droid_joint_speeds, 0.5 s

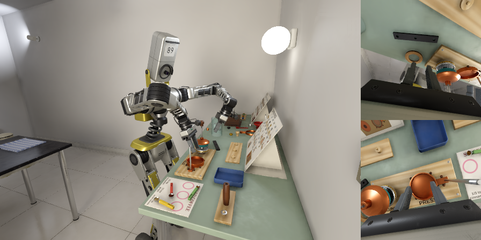R joints 107 18 -118 134 -117 69 111, 322 -36 909, 37 8 -93, 21 -98 -1, 48. L joints 100 66 -111 115 -65 86 -109, 305 248 931, -40 -20 -89, 45 -89 0, 26. Torso joints 405. Base. Camera 818 -798 1314, -59 76 -26, 80 60 -5

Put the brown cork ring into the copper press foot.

[0.28, 0.80, -0.26, -0.14, 0.03, -0.62, -1.37, 0.56, -0.19, 0.08, -0.18, 0.55, -0.35, -0.22, 0.09, 0.80, 0.000, 0.000, 0.000, 0.000]
